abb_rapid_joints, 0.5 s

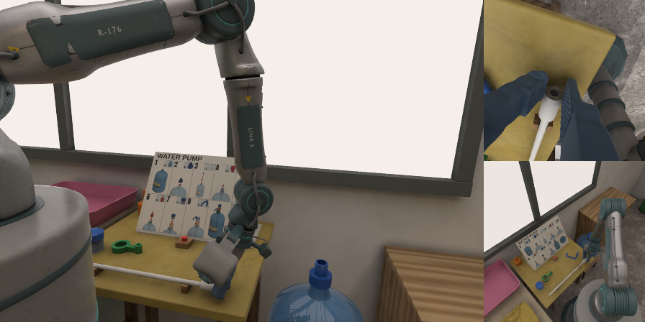R joints 36 62 110 15 24 -151, 372 -219 22, -16 25 -96, -98 -18 11, 22. Torso joints 328. Base. Camera -159 -501 465, 90 39 -21, 41 -91 3
MoveAbsJ [36.4,62.4,109.6,14.8,24.4,-150.5], vmax, fine, tool0;
g_MoveTo 22.0;
Set_torso [328.2];
Set_base [0.0,0.0,0.0];

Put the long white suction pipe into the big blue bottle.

MoveAbsJ [36.3,53.1,114.4,12.0,27.6,-147.5], vmax, fine, tool0;
g_MoveTo 0.2;
